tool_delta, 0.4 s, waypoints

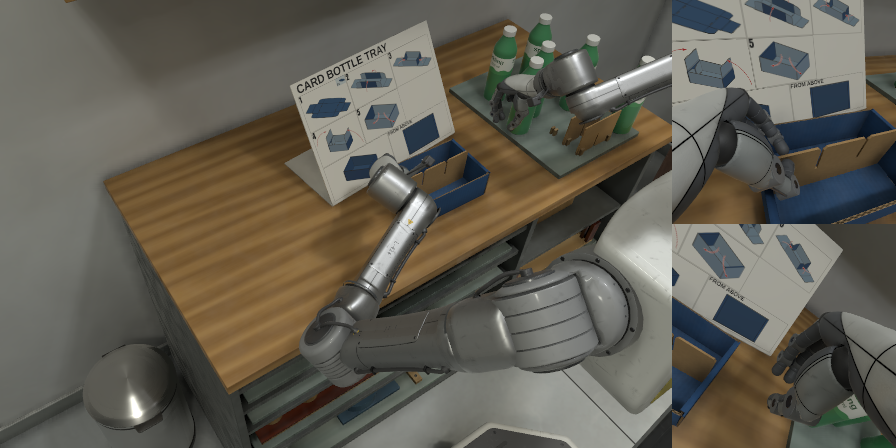R 402 952 1151, -2 100 3, -54 -4 84, 21, tips 15 32 134, 26 69 135, 7 69 135, -11 43 71. L 174 1031 1028, 52 79 33, 53 0 -85, 0, tips 18 -40 122, 19 -63 124, 7 -47 80, -11 -43 71. Base. Camera 1115, 1 75 66, 100 -1 0

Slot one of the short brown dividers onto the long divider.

R350482489502500499500t500500500i500500500m500500500r500501499 L500500500500500500500t500500500i500500500m500500500r500500499 B500500500
